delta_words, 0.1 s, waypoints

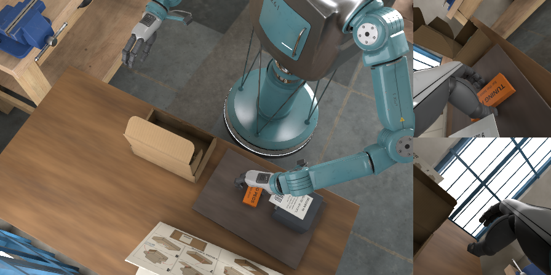R -172 981 650, -33 79 -52, -42 -61 -67, 54, tips 15 12 124, 21 82 125, 4 82 125. L 191 1221 331, -4 100 -9, 94 0 -35, 60, tips 15 -9 125, 21 -84 125, 4 -84 125. Base. Camera 1252, 3 92 38, 100 -3 0

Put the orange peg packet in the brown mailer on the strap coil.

R down 1 near 1 tipnear 1 open 1t500499500i500500500m500501500 L left 3 away 1 tipaway 5 tipright 2 open 1t500500500i500499500m500500500 B500500500
